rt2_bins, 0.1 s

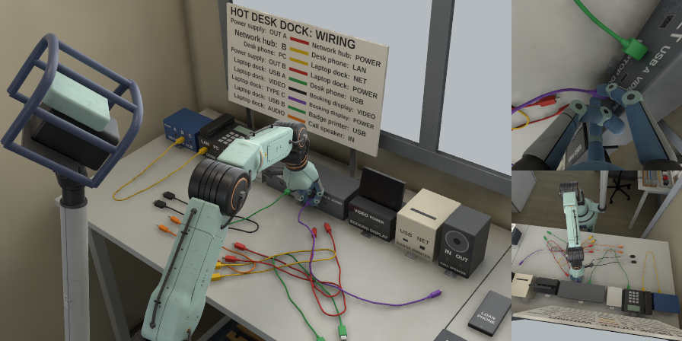R 634 126 46, 25 -2 -97, 97 -4 25, 19, tips 0 29 102, 11 2 147, -12 4 148. Base. Camera -488 -768 1179, 59 57 -58, 66 -75 -7

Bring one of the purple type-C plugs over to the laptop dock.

0 127 128 129 128 128 128 248 128 128 128 128 128 128 128 128 128 128 128 128
